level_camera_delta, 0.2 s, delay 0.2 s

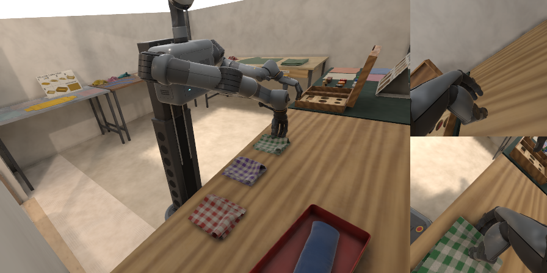R 316 552 962, -26 91 -31, 58 40 71, 41, tips 17 18 124, 26 75 125, 6 75 125, -15 75 121. L 464 416 1145, 18 98 -11, -87 21 44, 28, tips 17 -25 124, 26 -69 125, 6 -69 125, -15 -69 121. Base. Camera 1379, -5 47 88, 99 11 0

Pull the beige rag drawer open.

R503498504503500498501i500501500m500500500r500501500 L500500500500500500501t500500500i500500500m500500500r500500500 B500500500
